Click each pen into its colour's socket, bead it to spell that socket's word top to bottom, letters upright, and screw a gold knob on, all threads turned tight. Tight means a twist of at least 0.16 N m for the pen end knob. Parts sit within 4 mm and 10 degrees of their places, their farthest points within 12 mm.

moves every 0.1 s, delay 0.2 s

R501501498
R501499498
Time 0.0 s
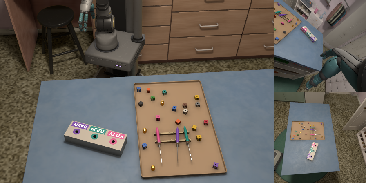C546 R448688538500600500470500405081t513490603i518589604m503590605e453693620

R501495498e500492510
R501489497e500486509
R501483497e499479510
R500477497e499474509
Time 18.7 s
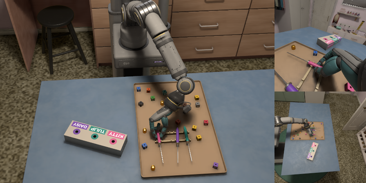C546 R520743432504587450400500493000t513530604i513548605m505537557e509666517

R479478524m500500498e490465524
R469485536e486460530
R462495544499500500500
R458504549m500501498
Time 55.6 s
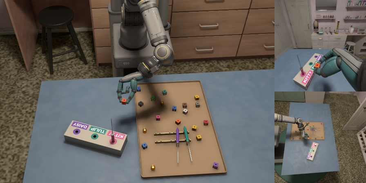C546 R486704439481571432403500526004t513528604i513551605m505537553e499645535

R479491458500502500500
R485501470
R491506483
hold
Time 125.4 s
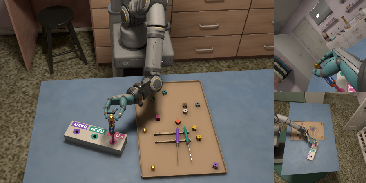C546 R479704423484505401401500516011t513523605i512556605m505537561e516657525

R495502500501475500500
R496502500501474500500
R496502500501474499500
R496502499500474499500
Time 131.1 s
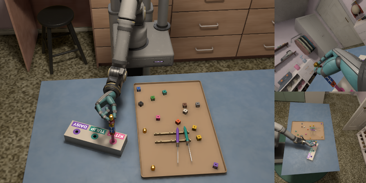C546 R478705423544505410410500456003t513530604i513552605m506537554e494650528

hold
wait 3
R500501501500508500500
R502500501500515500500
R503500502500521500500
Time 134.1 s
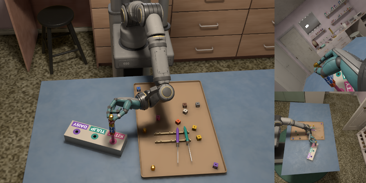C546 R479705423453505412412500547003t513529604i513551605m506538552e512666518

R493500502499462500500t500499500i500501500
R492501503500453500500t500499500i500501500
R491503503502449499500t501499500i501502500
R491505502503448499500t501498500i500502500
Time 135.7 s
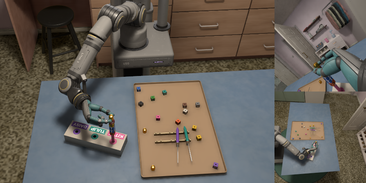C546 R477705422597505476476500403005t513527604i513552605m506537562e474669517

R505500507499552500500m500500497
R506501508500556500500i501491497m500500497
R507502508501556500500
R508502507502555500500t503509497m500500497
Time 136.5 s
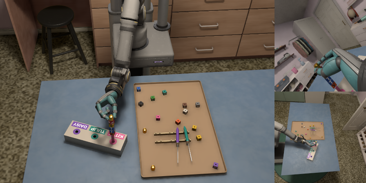C546 R478704422532504405405499468003t511528604i513551605m506537556e496650528

R509502500501554499500
R507503501501545499500m500501498
R506503501501533498500
R502503502501516499500
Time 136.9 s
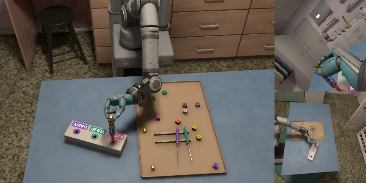C546 R478704422475504403403499525003t511528604i513551605m506537554e508657523

R500502502500499499500t503507498i501493498
R496501502500480500500t501503499i500497499
R494500502500464500500t499500500i500501500
R492501502500453500500t499499500i500501500
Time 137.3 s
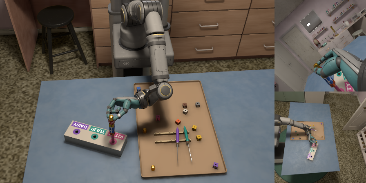C546 R479705423459505409409500541004t513528604i514551605m506538553e511664519

R491502503501448500500t500498500i500502500e468464527
R491505502502447499500
R492506501503447499500
R492506500503446500500
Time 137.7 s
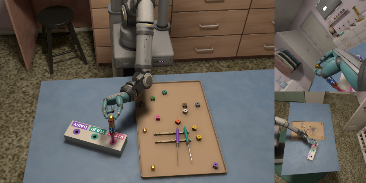C546 R478703422513503401401499487008t512526604i513554605m506538553e503652527

R492505498502445500500t500499500i500501500m500499503
R492504497501443500500t501498500i500501500m500498506
R493504496502442500500i500502500m500498506e452533478
R493505496502442500500t501498500m500498504e455548472
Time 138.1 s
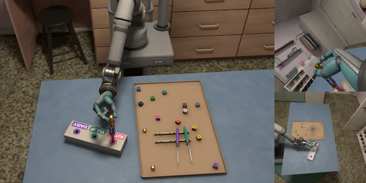C546 R478704422560504420420499440008t512525604i513554605m506537554e492651527

R494506497503449501500m500499503
R496506498502460501500
R498505500502475501500
Rm499501501
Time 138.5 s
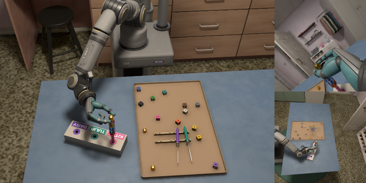C546 R477704421594505467467499406010t513523604i513556605m506535560e478663519

Rt500499501
Rm500501501
Rm500501501
Rm500501501
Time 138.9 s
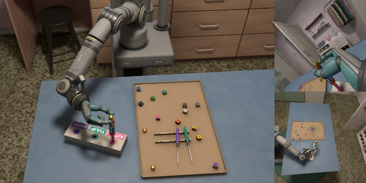C546 R477705422598506482482501402011t513522604i513556605m505536561e473672516

hold
hold
R500500500
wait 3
Rt500503500i499499500
R500501500500501500500t500506500i499496500
R500501501500507500500i500496500
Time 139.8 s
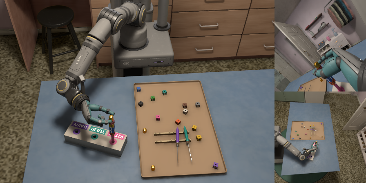C546 R477705422598506482482500402011t513523605i513556605m505537562e473672516

R501501502499516500500t500501500i500499500
R503500504499530499500t501504499i501496499m500500499
R504499506499543500500t501507497i501492497m500500497
R505500507500552500500t501511497i502489497
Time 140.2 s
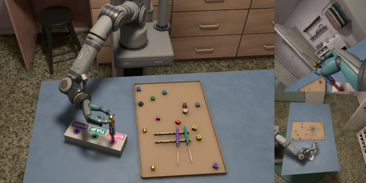C546 R477705422596505473473500404006t513527605i513555605m505537562e474669517

R507502508501556500500t501510497m500500497e546455529
R507503508502556500500m500500497
R508503507502555500500t503509497
R508502505501554499500m500500497
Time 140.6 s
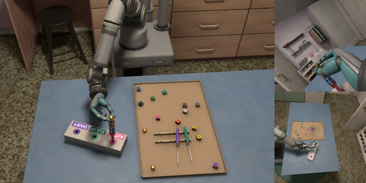C546 R477704422568504427427499432003t512529604i513552605m505537559e484654525

R508502504500554499500i501491497
R508501502500555499500e538516488
R508502501500555499500m500500498
R508502501501554499500
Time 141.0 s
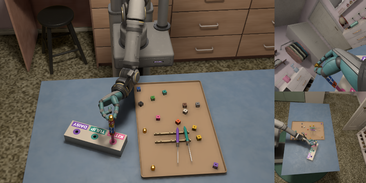C546 R478704422517504401401499483002t512530604i513552605m505537555e499650528

R507503501501544499500
R505503501501532499500m500501499
R501503502501514499500
R499502502500497500500t502506498i501493498
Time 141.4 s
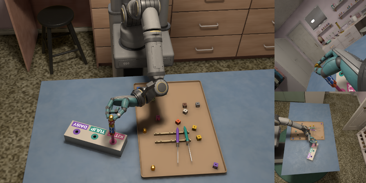C546 R479704422460505408408500540003t512529604i513552605m505537554e510663519

R496501502500478500500t500502499i500498499
R494500502500463500500t499500500i500501500m500499501
R492501503500452500500t499499500i500502500
R491502503501447499500t500498500i500502500
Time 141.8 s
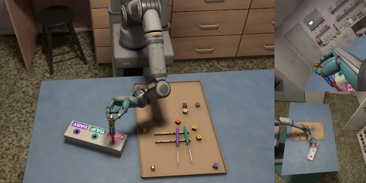C546 R479704422467504406406499533004t512528604i513552605m505538553e510662519

R491505502502446499500
R491507501503447499500i500501500
R492507500503447500500i500499500
R492506499502445500500t500499500i500499500
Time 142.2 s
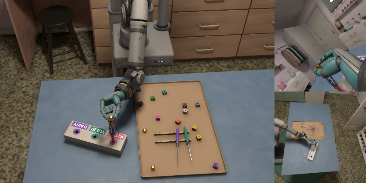C546 R478703422522503403402499478007t512527604i513555605m505537554e502651527

R492505497502443500500t500498500i500500501m500500502
R492505496502441500500t501497500i500501500m500500503
R493506496503442500500t501501501i500498500m500500508
R494506497503451501500t501503501i500495500
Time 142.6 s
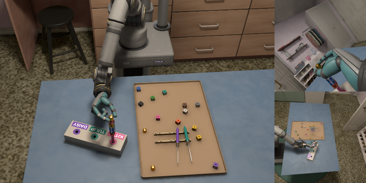C546 R478703421572504431431498428008t512525604i513555605m505537555e487652526

R495506499503463501500
R498505501502484501500t500503499i500496499
R500503503501504500500t500507498i501493498m500500499
R502500505499526500500t501511496i502489496m500500497
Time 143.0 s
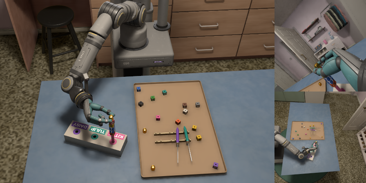C546 R477704421597505475475500403005t513527605i513552606m505537562e474667518

R504499507499542500500e532447527
R505500508499552500500t501509497i502489496m500500497e541447531
R506501508500556500500m500500497e546456528
R507502508501556500500t503509498
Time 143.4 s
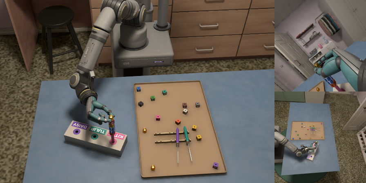C546 R477704421583504444444499417002t511529604i513551605m506537559e480657523

R507502507502555500500m500500497
R508502506501554499500
R508501504501554499500
R508501503500555499500m500500498e538516488
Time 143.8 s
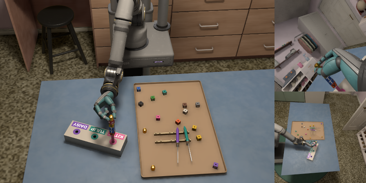C546 R478704422544504410410499456003t512529604i513551605m506537556e491650528

R509501501500555499500e533527479
R509501501500554499500
R507502501501544499500m500501498
R505503502501532499500
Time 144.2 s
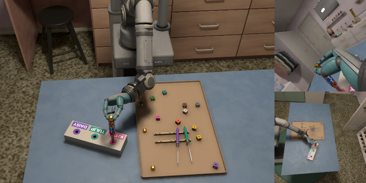C546 R478704422487504401401499513003t511529604i513551605m506537554e504654525

R502502502501514499500
R500501502500497500500t502507498i501492498
R496500502500478500500t500503499i500498499
R494500502500463500500t499500500i500501500m500500501
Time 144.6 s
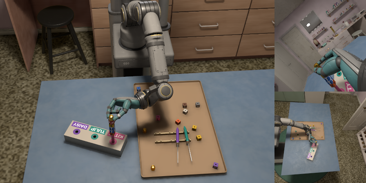C546 R479705422456505410410500544003t512529604i513551605m506538552e509665518

R492501503500452500500t500499500i500501500
R491502503501447499500t500498500i500501500
R491505502502446499500t500497500i500501500
R492507501503446499500t500497500i500502500
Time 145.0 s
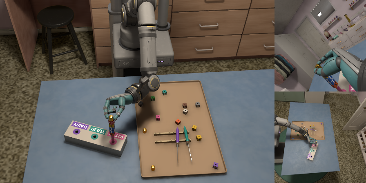C546 R478703422493503400400499507006t511527604i513553605m506538553e506656524

R492507500503446500500t501497500m500499501
R492506499502445500500m500498503
R492505498502444500500m500500505
R492505496502442500500m500500503
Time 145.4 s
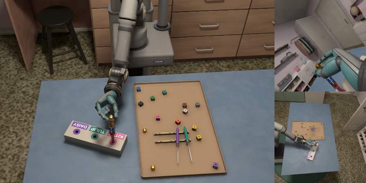C546 R478703422549504413413499451010t512524604i513555605m506537554e494650528

R492506496503442500500m499500505
R494507497503450501500
R495507499503462501500m500500504
R497505501502477501500
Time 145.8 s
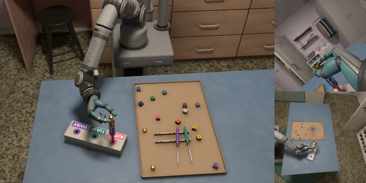C546 R478703421590504457457498410010t512523604i513556605m505536559e479659522

R499503501
hold
R500501500
hold
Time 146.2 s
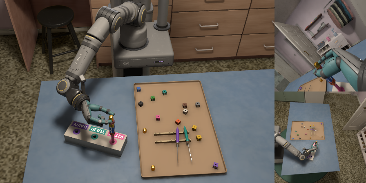C546 R477705422598506482482500402011t512523604i513556605m506537562e471672517

hold
Rt501505500
R500501500500502500500
R500501501500507500500t501501500i500498500
R501500502500516500500t501504499i501493499m500500499
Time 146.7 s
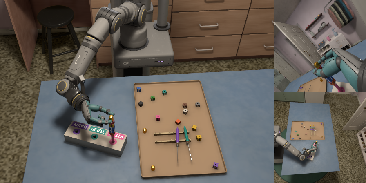C546 R477705422598505482482500402009t512525604i513556605m506537562e471672516

R502499504499530500500t500507497i501489497m500500497
R504499506499543500500t501509497i502489496e532445528
R506500508499552500500t501508498i501490497m500500497e540447530
R507501508501556500500t502508498m500500497e546456527
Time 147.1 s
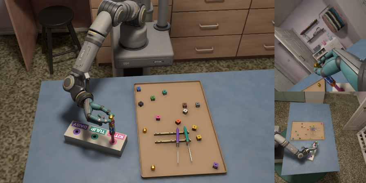C546 R477704421593505463463499407003t513528604i513552605m506537560e474666519

R507502508501556500500i501492498e548469521
R508502507502554500500m500500497
R508502505501554499500
R508501503500554499500
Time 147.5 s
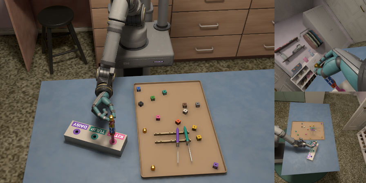C546 R477704422556504417417499444003t512529604i513551605m506537557e487651527

R509501502500555499500t503508498m500500498e538516486
R509501501500556500500e532528478
R508502500501554499500
R507503501501544499500m500501499
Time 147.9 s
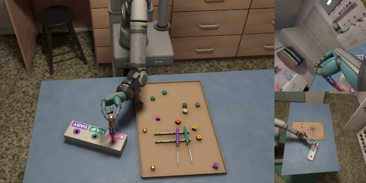C546 R478704422495504400400499505003t512529604i513552605m506537554e503654525

R505503501501531499500
R502502501500514499500
R499501501500498500500t502505498i501494498
R496500501499479500500t500502500i500498500
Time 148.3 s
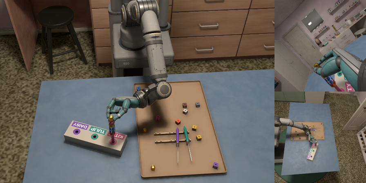C546 R479705423458505409409499542003t513529604i513552605m506538553e508663518

R493500502500463500500t499500500i500501500
R492500502500452500500t500499500i500501500
R491502502501447500500t500498500i500502500
R491505502502446499500t500498500i500502500
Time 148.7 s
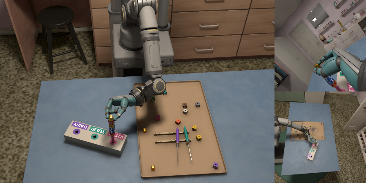C546 R479704422479504402402499521005t512528604i513553605m506538553e506659521

R491506501503447499500
R492506500503447499500t500498500m500500501
R492505499502445500500t501498500m500499504
R492504497501443500500t501498500m500498506
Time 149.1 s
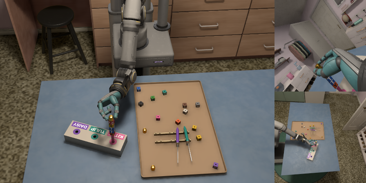C546 R478704422536504407407499464008t512526604i513555605m506538553e496650528

R492504496501442500500t501498500m500499506
R493505495502442501500t500502500i500497500m499500506
R494506497502451501500t500504500i500495500
R495506499502463501500
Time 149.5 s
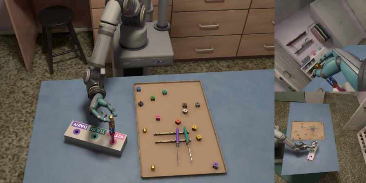C546 R478703421582503443443499418010t513523604i513556605m506536560e481655525

R498504501502484501500t500501500
R500502502501504500500t500504499i501494498m500500499
R502500504499526500500t501508498i502489497m500500497
R504499506499542500500t501509497i502488496e531447527
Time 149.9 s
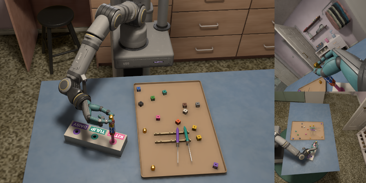C546 R477705422597505477477500403005t513527604i513553606m505536563e471670518

R506500508500551500500t501509497m500500497e539446530
R507501509501554500500m500500497e545456526
R507502508501554500500
R508502507501554500500t503509498m500500497
